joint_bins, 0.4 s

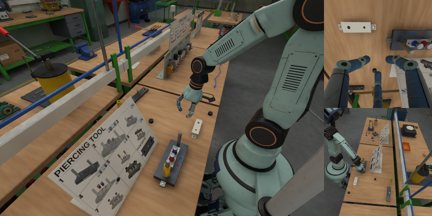R joints 22 -4 138 13 36 -90, 295 -94 185, 11 5 -99, 52 85 11, 43, tips 0 -29 147, 25 14 147, -26 15 147. Torso joints 302. Base. Camera 219 491 704, 25 -71 -66, -93 -37 4

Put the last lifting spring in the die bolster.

128 128 128 128 128 128 77 128 128 128 128 128 128 128 128 128 128 128 84 128
